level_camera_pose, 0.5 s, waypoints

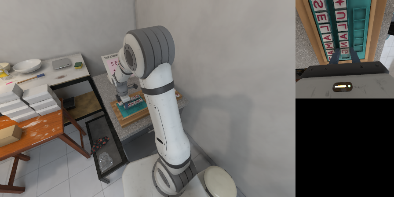R -154 573 482, 0 100 0, 52 0 -85, 34. Base. Head -17 46. Camera 637, 0 72 69, 100 0 0
R462643371500600500552500415034 B500500500 E500500

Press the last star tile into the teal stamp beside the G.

R472635378500600500572500431034
